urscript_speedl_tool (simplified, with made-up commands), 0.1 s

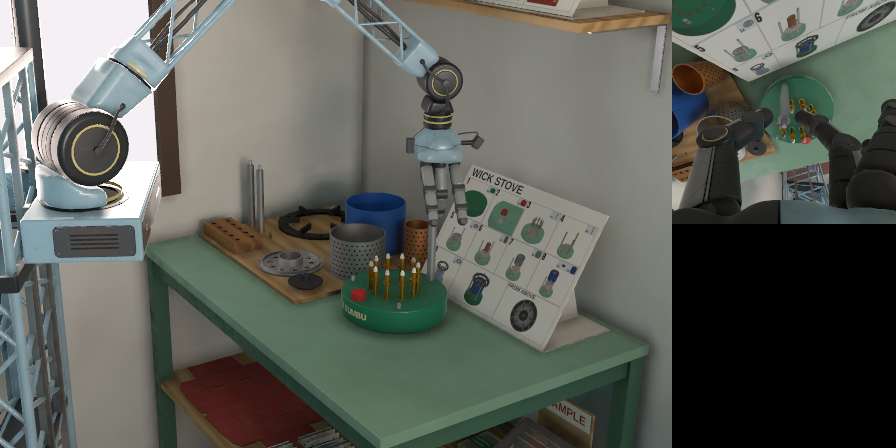R 215 689 2001, 0 100 1, 14 1 -99, 29, tips 0 -27 176, 30 123 158, 0 25 178, -30 123 158. Base. Camera 1717, 0 34 94, 100 -1 0

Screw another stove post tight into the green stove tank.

speedl(in_tool([-0.036, -0.021, -0.181, 0.00, 0.00, -0.17]), a=5)
rq_move(207)
set_thumb([0.000, 0.000, 0.000])
set_index([0.000, 0.000, 0.000])
set_middle([0.000, 0.000, 0.000])
set_ring([0.000, 0.000, 0.000])
set_base([0.000, 0.000, 0.00])
